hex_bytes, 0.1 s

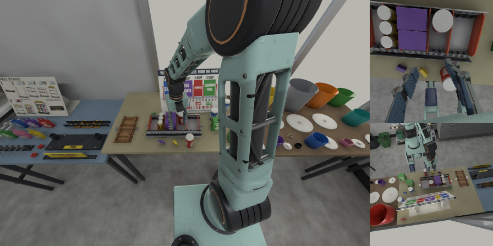R -37 534 436, 0 100 0, 94 0 35, 64. Base. Camera 1477, 0 78 62, 100 0 0

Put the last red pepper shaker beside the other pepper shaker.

6EB84C83A80A7FA69C89D800800800
